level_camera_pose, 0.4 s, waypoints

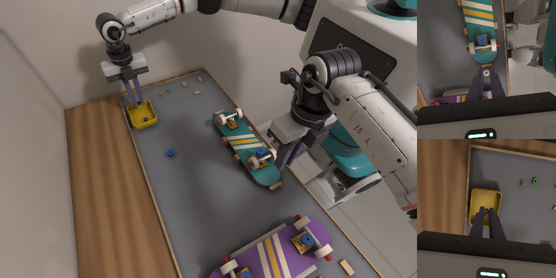R -269 504 570, 0 100 0, 90 0 44, 13. L 178 445 269, 0 100 0, 90 0 44, 17. Base. Camera 588, -2 79 61, 100 2 0
R433626392500600500590500544013 L544611317500600500590500544017 B500500500

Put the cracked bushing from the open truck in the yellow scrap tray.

R433632392500600500590500544000 L544611317500600500590500544000
